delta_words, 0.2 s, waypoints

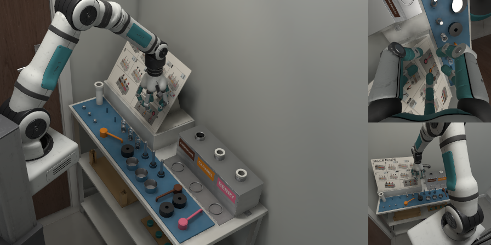R -21 1101 1417, 1 100 0, -77 1 64, 52, tips 0 -34 146, 32 -10 146, 20 27 147, -20 27 146, -32 -11 146. Base. Camera 1330, 6 64 77, 100 -9 0

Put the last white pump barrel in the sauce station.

R left 41 down 1 away 34 tipaway 0 close 1t500500500i500500500m500500500r500499500l500500500 B500500500
